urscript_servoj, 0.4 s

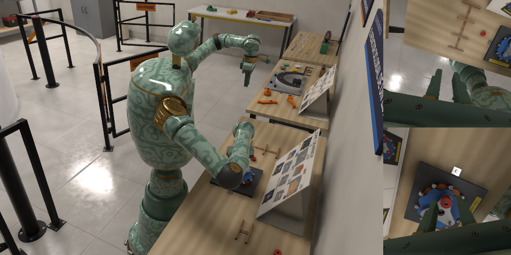R joints 70 44 -82 126 -147 112 120, 351 -157 104, 0 0 -100, -97 -24 -1, 36. L joints 119 55 -92 114 -114 125 -2, 400 252 349, 0 0 -100, -31 -95 0, 22. Torso joints 382. Base. Camera 166 -1167 968, -3 84 -54, 100 6 4
servoj([1.2167, 0.7684, -1.4393, 2.1984, -2.5736, 1.9568, 2.0955]) # right
rq_move(171) # right
servoj([2.0827, 0.9659, -1.6049, 1.9886, -1.9913, 2.1886, -0.0304]) # left
rq_move(204) # left
set_torso([0.382])
set_base([0.000, 0.000, 0.0000])

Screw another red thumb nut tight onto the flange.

servoj([1.2189, 1.1214, -1.4194, 2.2859, -2.4549, 1.8188, 1.7321]) # right
servoj([2.0826, 0.9671, -1.6054, 1.9884, -1.9916, 2.1883, -0.0317]) # left
set_base([0.000, 0.000, 0.0003])
